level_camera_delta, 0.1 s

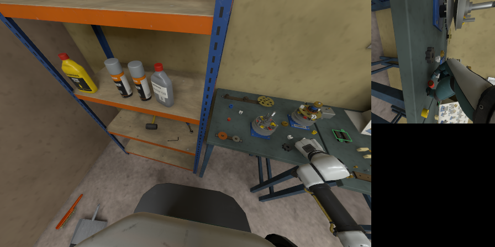R 605 591 276, 70 70 17, -23 0 97, 16, tips 15 24 124, 16 66 125, 6 43 73, -10 41 65, -21 39 58. Base. Head 9 51. Camera 604, -1 79 61, 100 1 0

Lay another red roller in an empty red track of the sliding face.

R500501500500500500486t501510498i501493498m500500498r500500497l500500497 B500500500
